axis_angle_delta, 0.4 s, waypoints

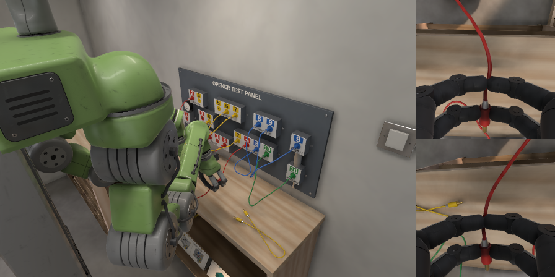R 431 26 137, 16 -14 -98, 4 99 -13, 0, tips 18 -8 131, 18 5 130, -18 11 129, -18 -12 130. L 422 201 138, 12 -1 -99, 0 100 -1, 0, tips 18 7 130, 18 -5 130, -18 -12 129, -18 11 129. Base. Camera -51 -548 805, 54 67 -51, 76 -65 -6

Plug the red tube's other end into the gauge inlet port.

right position: 0.0 -0.3 0.0; rotation: 1.00 -0.02 0.03 0.2; thumb: 0.0 0.9 -0.7; index: 0.0 -1.6 -1.0; middle: 0.0 -1.4 -0.7; ring: 0.0 1.4 -0.9
left position: 0.0 -0.3 0.1; rotation: 1.00 0.02 -0.05 0.2; thumb: 0.0 -1.0 -0.7; index: 0.0 1.5 -1.0; middle: 0.0 1.4 -0.8; ring: 0.0 -1.3 -0.7
base: 0.0 1.4 0.0
